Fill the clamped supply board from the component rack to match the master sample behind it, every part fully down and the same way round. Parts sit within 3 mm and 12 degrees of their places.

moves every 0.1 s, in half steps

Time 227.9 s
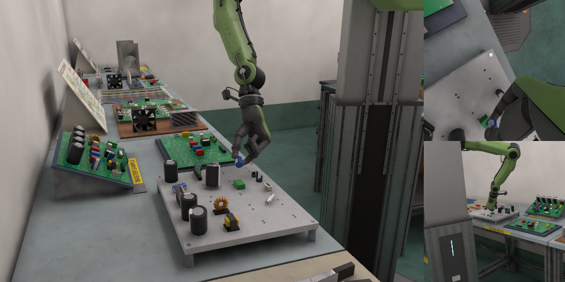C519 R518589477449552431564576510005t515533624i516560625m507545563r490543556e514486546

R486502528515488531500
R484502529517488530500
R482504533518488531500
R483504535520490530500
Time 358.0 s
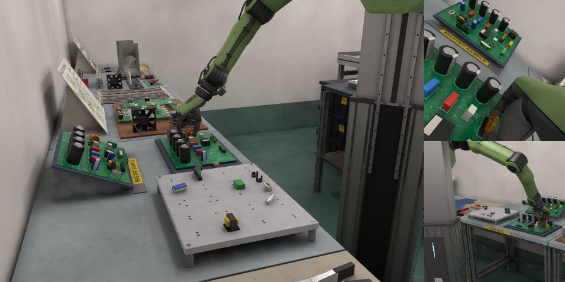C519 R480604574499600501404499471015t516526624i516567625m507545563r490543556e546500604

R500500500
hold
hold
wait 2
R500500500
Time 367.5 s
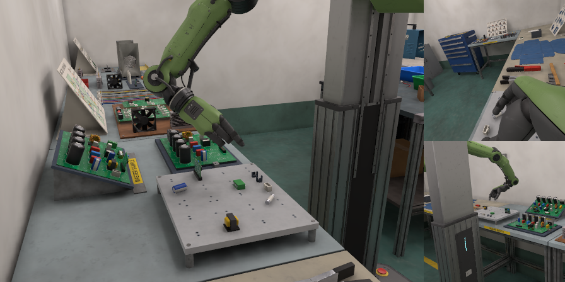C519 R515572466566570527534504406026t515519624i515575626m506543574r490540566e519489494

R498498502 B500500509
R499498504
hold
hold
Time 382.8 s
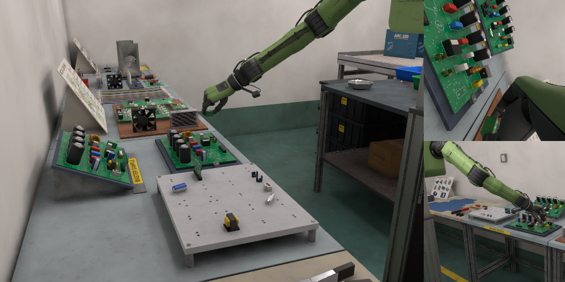C519 R499591600467580550412493453015t515525624i515565625m507545563r490543556e596513593

R476496473511514502500
R477496470508514500500
R478494466508514498500
R482494463505514497500
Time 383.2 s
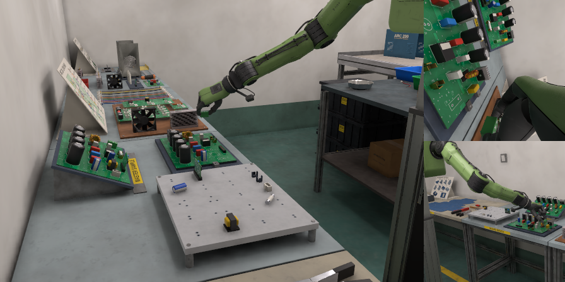C519 R494590594472576558408495462015t515525624i515565625m507545563r490543556e595521588

R485492460505512497500
R488494466505510495500
R492494471503510495500
R495496479503508495500
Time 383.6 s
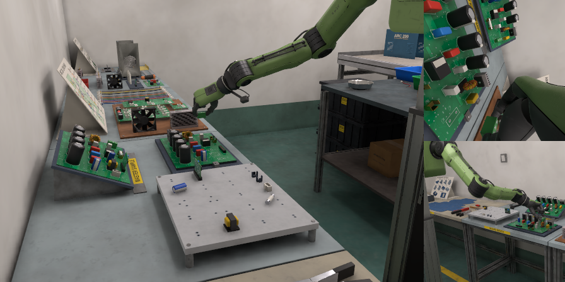C519 R492589587480575563405500470015t515525624i515565625m507545563r490543556e593528582

R497496484
R498496492
hold
hold
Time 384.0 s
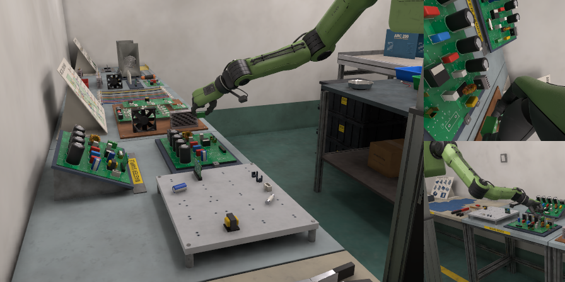C519 R492588585482575564404501471015t515525624i515565625m507545563r490543556e592530580

hold
R500502498
R500510498e500514500
R500526500e500528502
R502542500e500542500
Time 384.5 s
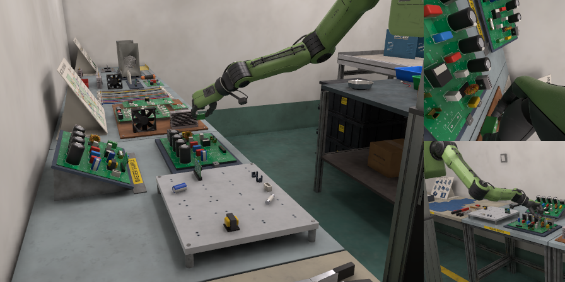C519 R492591585482575564404501471015t515525624i515565625m507545563r490543556e592532580

R500550500e500548498
R500552500e500550498
R500542498e500546500
R502528498e500532502
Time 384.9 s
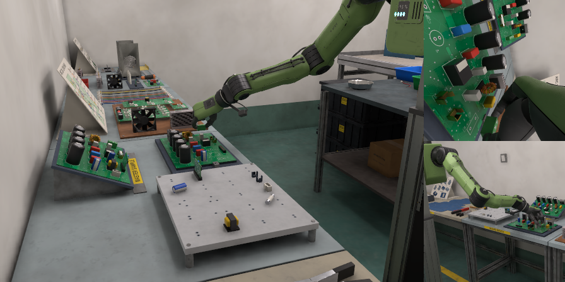C519 R492601585482575564404501471015t515525624i515565625m507545563r490543556e592543580

hold
hold
hold
hold
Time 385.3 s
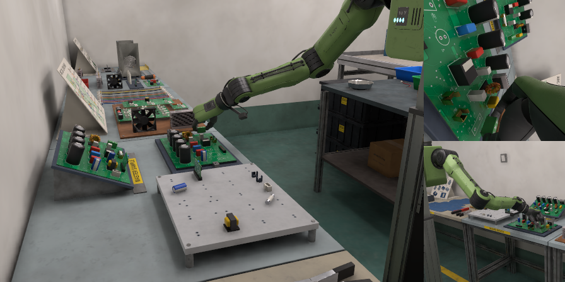C519 R492602585482575564404501471015t515525624i515565625m507545563r490543556e592544580

R500502498
R499504496
R501506496500500498500
R501506496
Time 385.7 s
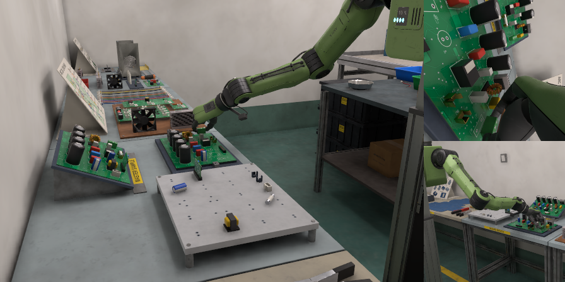C519 R492603584482575564404502471015t515525624i515565625m507545563r490543556e592545580

hold
R500502498
hold
hold
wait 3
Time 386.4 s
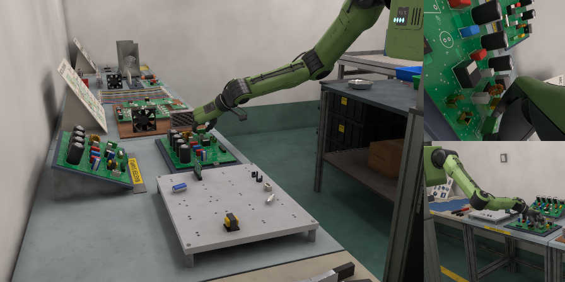C519 R492604584482575563404502471015t515525624i515565625m507545563r490543556e592545579

R502502500502498500500
hold
R502504500500500500500
R500504498
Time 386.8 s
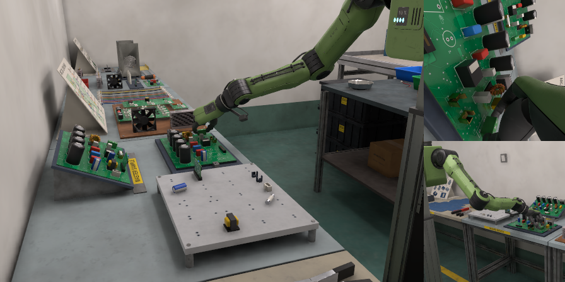C519 R492605584482575564404502471015t515525624i515565625m507545563r490543556e592546579

R500504498
R500502500500500500500
R502504500
R502504500
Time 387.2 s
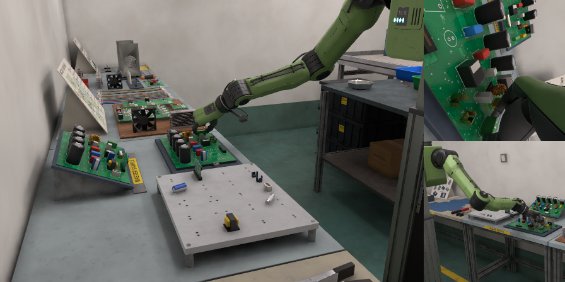C519 R492605584482575563404502471015t515525624i515565626m507545563r490543556e592546579

R500504500
R500502500500500500500
hold
hold
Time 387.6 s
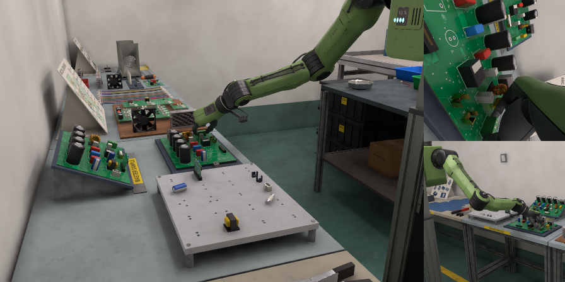C519 R492606584482575563404502470015t515525624i515565626m507545563r490543556e592546578

hold
Rt503520495
hold
R500502500
hold
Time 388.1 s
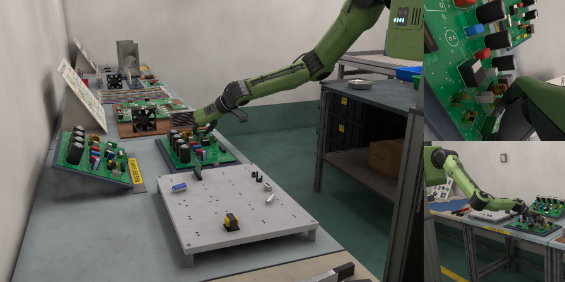C519 R492606584482575563404502470015t516525624i515565626m507545563r490543556e592546578

R500504502
hold
R500504502
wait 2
Rt501510498i502489497
R500502500t500500499i500499500
R500500500t500499500i500502500
R500498500t500498500i500503500
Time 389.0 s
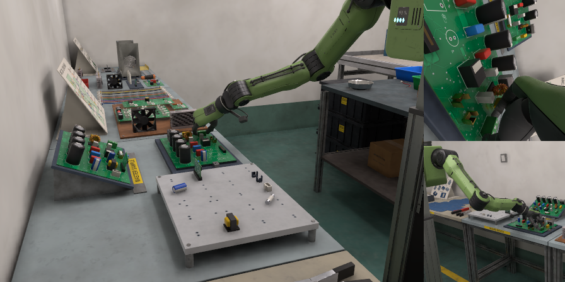C519 R492606584482575563404502470018t515523624i515567626m507545563r490543556e592546578

R500492500t500497500i500504500
R500484498502500502500t500495500i500507500m500499503r500499503
R500472498t500497500i500505500m500499506r500498506
R500466498504500501500t500499500r500498508
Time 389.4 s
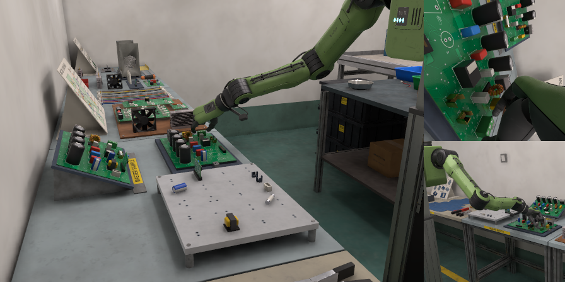C519 R492603584482575564404502471025t515519624i515573626m507544565r490542558e592545580

R500476498t500501500m499500506
Rm499500506r500499504
R500498500500500500500
Rr500500502
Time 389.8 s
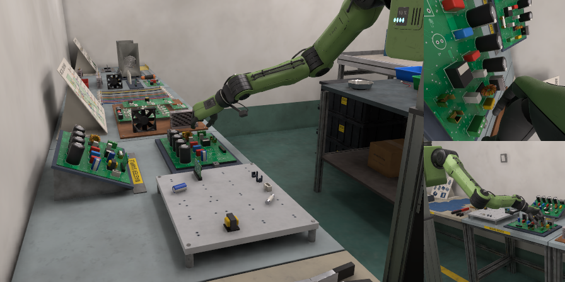C519 R492600584482574565404502471024t515520624i515574626m506544573r490540565e592543581

hold
R500492500m500500501e500490500
R500476500e500476500
R500458500e500460502
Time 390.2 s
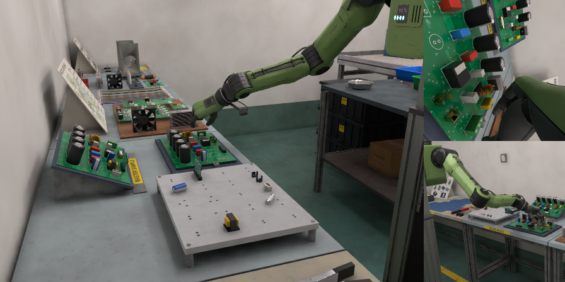C519 R492597584482574565404502471024t515520624i515574626m506544574r490540566e592541581

R502446500e501450504
R500440500e499446506
R500448500e500450502
R500452500e500454500
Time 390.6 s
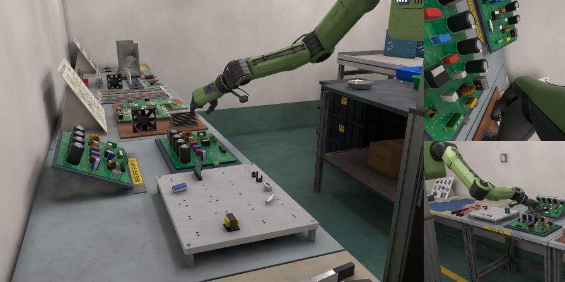C519 R492586584481573566404502471024t515520624i515574626m506544574r490540566e592530582

R500456500e500456500
R500462500e499460496
R500478498
hold
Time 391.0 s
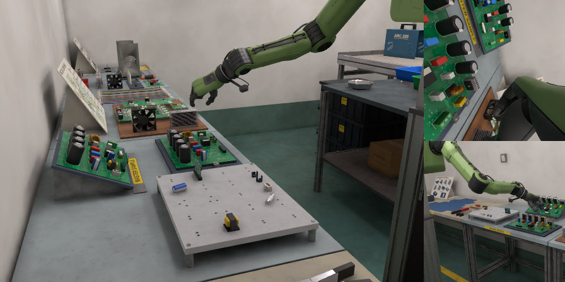C519 R492579584482573565404502471024t515520624i515574626m506544574r490540566e592522581

hold
hold
hold
R500498502i500498499
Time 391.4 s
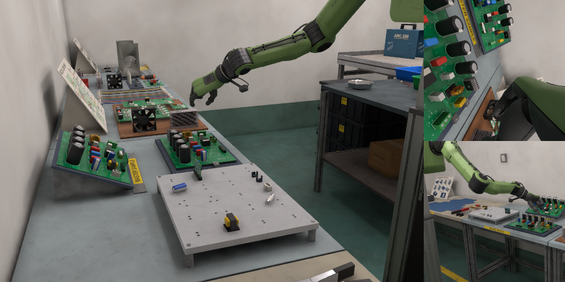C519 R492579584482573565404502471024t515520624i515574626m506544574r490540566e592523581

R499502506498506500500t500505500i500494499
R499504513496516499500i500494500
R499504523494524499500i500496500
R501502531494530499500t500502500
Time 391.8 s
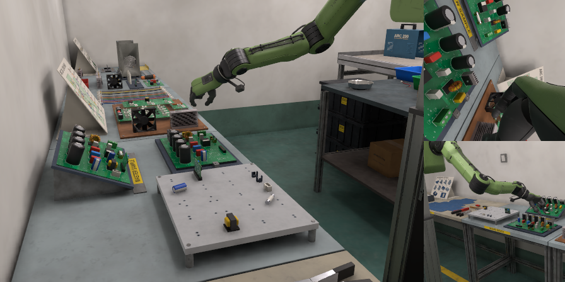C519 R492580588490576565401502483017t516525624i515569625m506544574r490540566e590523580

R504502536494534499500t500509498i501492498m500500498r500500498
R506500538494536499500t500502500i500497500m500500501r500499500
R508498537494536499500t500507499i501492499m500500499r500500498
R506496538494536499500t499496501i499504501m500500501r500500501
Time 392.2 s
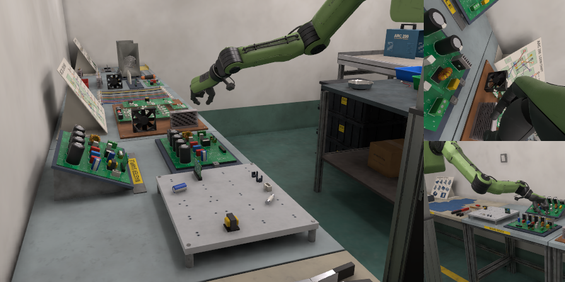C519 R494580595507579561400502509008t516530624i516562625m506544573r490540565e586524578

R508494537496534499500
R508492535496534501500m500500501
R510492535496534501500
R512494534496536501500
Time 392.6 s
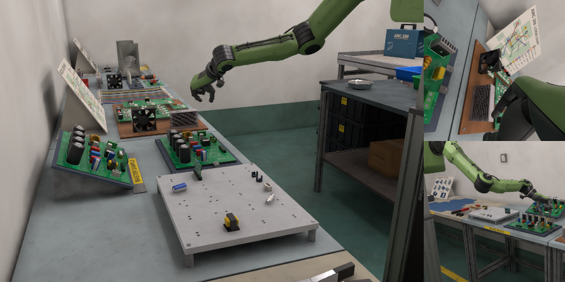C519 R496579602521581555406502533015t515526624i515568625m506544574r490540566e582524576

R513494532496536501500
R515492530497536503500
R517490529497534503500
R516490527498534502500
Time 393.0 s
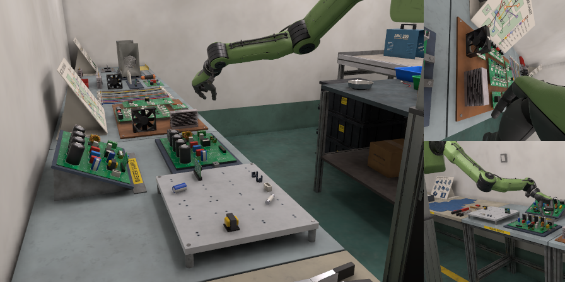C519 R500578608533582546417501556015t515526624i515568625m506544574r490540566e578523575

R518492525496534501500
R519494522496536501500
R520496518497536503500
R520496516497536503500
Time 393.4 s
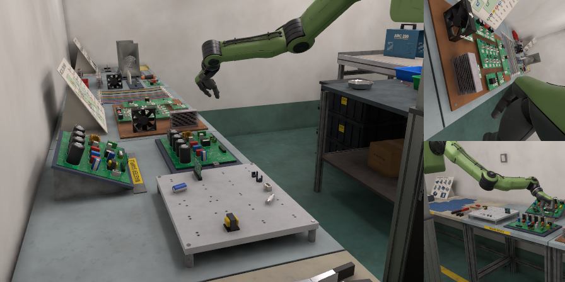C519 R503577612542584535435502576015t515526624i515568625m506544574r490540566e573522573

R521500514497534503500
R521502514497534503500
R523504509496534501500
R524502505498536500500
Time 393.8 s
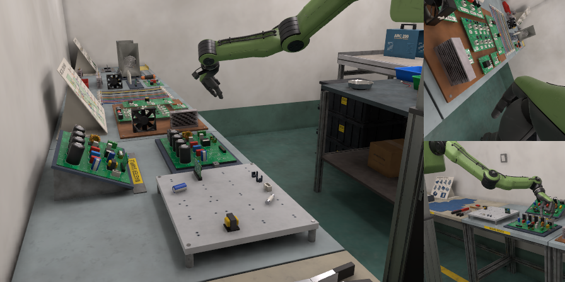C519 R508578614548585521456503590015t515526624i515568625m506544574r490540566e569521571

R525504501498536500500
R524506499498534500500
R523508495498534500500
R525510491498536500500
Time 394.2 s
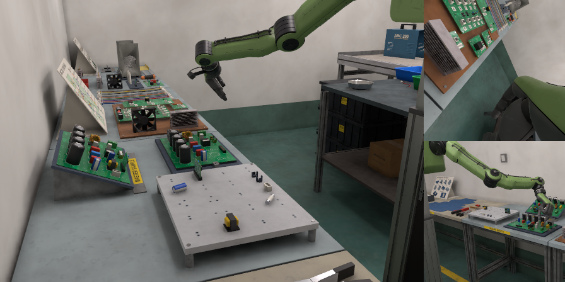C519 R513580613551585507480504598015t515526624i515568625m506544574r490540566e565520568

R526510486498536498500
R528510486500534498500
R527510484502534498500
R529512483502534498500
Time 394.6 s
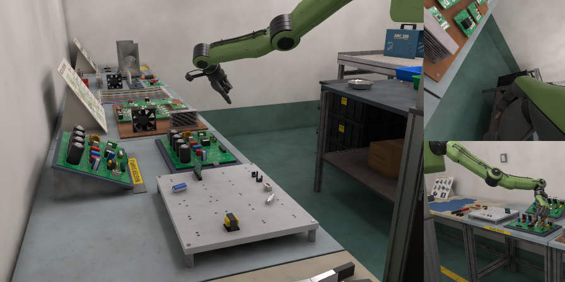C519 R518582609553585494505504600015t515526624i515568625m506544574r490540566e561519565

R529512481501534496500
R528512479501532496500
R526510480503528495500
R525508484503524495500
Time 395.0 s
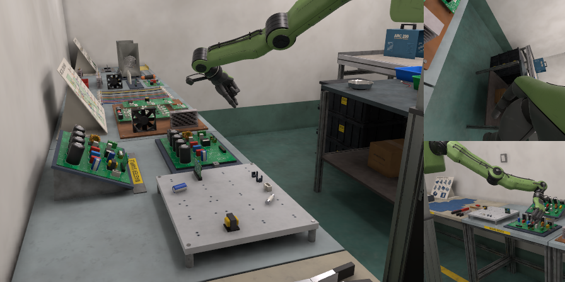C519 R524585605553583483527502596015t515526624i515568625m506544574r490540566e557517562

R520504489503518495500
R513500493502512498500
R507500496
hold
